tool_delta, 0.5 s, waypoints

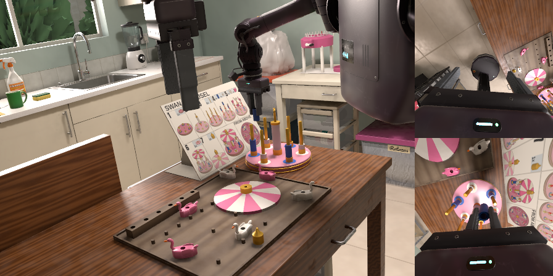R 125 383 1407, 0 100 0, -66 0 75, 21. L -51 107 542, 0 100 0, -26 0 96, 110. Base. Camera 586, -4 31 95, 99 13 0

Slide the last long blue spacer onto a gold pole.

R397503486500500500479 L501500500 B500500500
